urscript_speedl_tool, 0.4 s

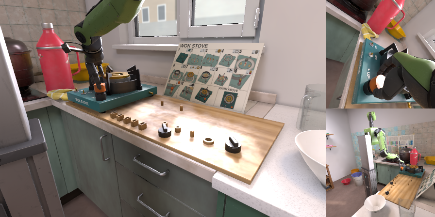R -264 172 747, 13 99 7, -43 0 90, 35, tips 15 22 124, 24 69 125, 6 73 125, -10 43 56. Base. Camera 1097, -1 35 94, 100 2 0

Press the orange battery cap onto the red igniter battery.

speedl(in_tool([0.003, -0.001, 0.012, 0.01, -0.02, 0.00]), a=5)
rq_move(203)
set_thumb([0.000, 0.000, 0.000])
set_index([0.000, 0.000, 0.000])
set_middle([0.000, 0.000, 0.000])
set_ring([0.000, 0.000, 0.000])
set_base([0.000, 0.000, 0.000])
